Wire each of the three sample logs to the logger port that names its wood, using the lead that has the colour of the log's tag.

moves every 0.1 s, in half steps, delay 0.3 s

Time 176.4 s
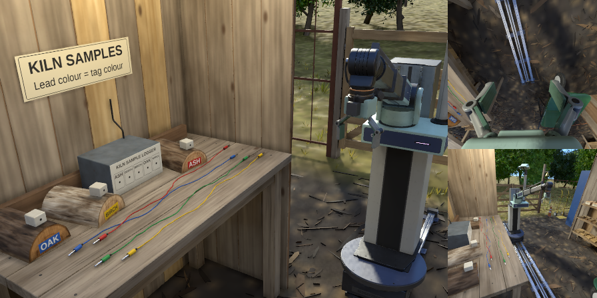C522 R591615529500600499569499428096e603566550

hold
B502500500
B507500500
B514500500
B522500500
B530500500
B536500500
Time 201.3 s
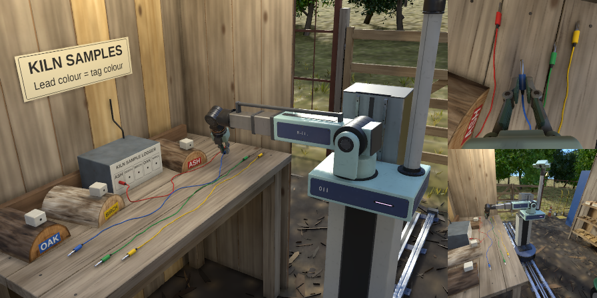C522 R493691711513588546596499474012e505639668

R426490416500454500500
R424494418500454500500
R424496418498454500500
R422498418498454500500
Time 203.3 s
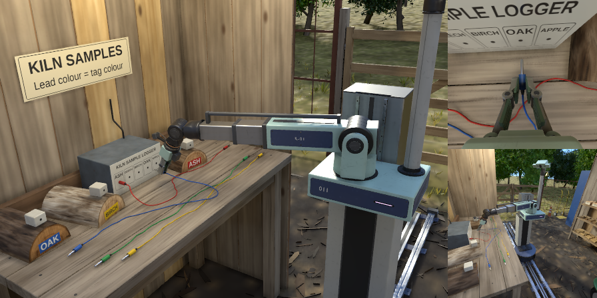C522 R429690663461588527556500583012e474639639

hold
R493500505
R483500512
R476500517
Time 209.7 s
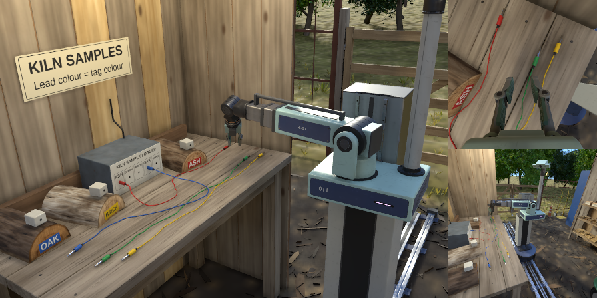C522 R513680710508589545598501481034e527630668

R567530539500538498500
R546530529500532498500
R524526519500522498500
R512518513
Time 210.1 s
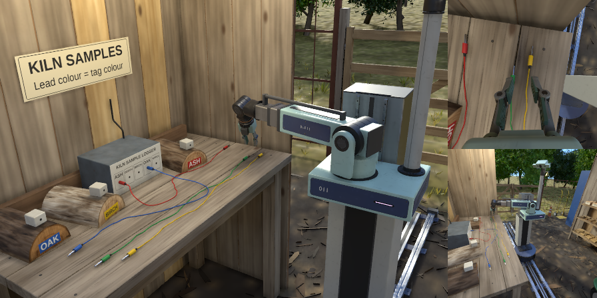C522 R530684719520589541590500456034e535634677

R505510506500504500500
hold
hold
hold
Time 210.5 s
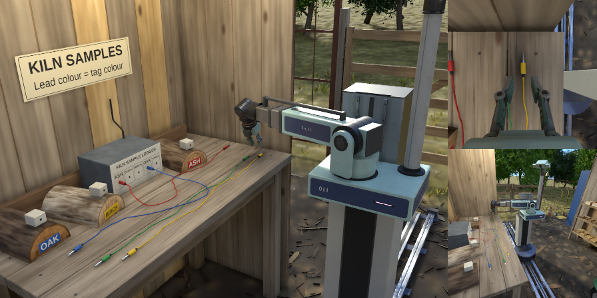C522 R533688722524589539585500447034e535637680

R505520507
R512540515
R517556522
R517560524
R517554522
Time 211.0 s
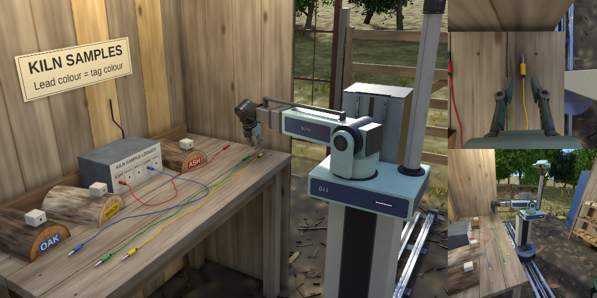C522 R534691723524589539585500447034e536639681

R512544519
R508530513
R505518507
R502510504
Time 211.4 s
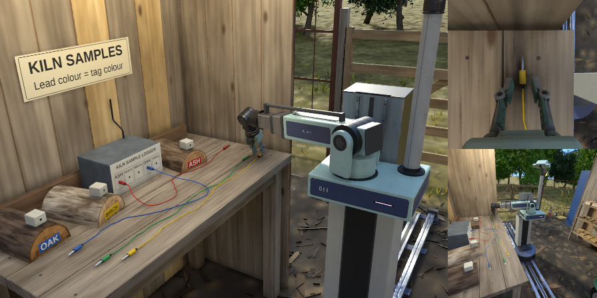C522 R537701727524589539585500447034e538647685

R502504502
hold
R500500500500502500466
hold
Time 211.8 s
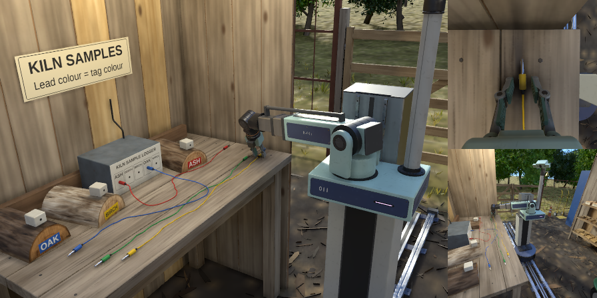C522 R538704728524589539585500447034e539650686

hold
hold
hold
hold
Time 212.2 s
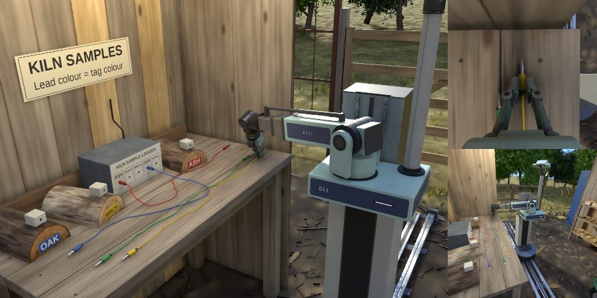C522 R538703728524589539585500447013e539650686

R500484500500494500500
R498466498500486500500
R487444489500478500500
R471430475502472500500
R445426456502468500500
R423430438500466500500
